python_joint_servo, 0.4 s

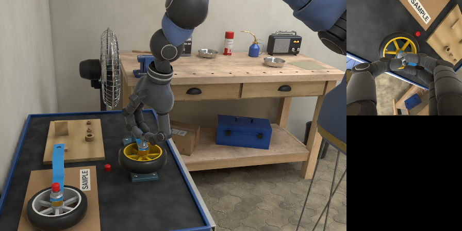R joints 126 18 -130 112 -66 13 -128, 737 -133 112, 13 -22 -97, 53 -81 26, 3, tips 0 -16 159, 15 10 160, -15 10 160. Torso joints 732. Camera 910 666 531, -27 -87 -40, -96 28 5
arm.servo_j([2.205, 0.321, -2.274, 1.955, -1.147, 0.235, -2.241])
arm.gripper.move(0.003)
arm.move_thumb(0.000, -0.016, 0.159)
arm.move_index(0.015, 0.010, 0.160)
arm.move_middle(-0.015, 0.010, 0.160)
torso.move(0.732)

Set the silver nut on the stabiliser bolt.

arm.servo_j([2.155, 0.340, -2.236, 1.951, -1.187, 0.196, -2.245])
arm.gripper.move(0.000)
arm.move_thumb(0.000, -0.011, 0.157)
arm.move_index(0.015, 0.007, 0.159)
arm.move_middle(-0.015, 0.006, 0.158)
torso.move(0.733)
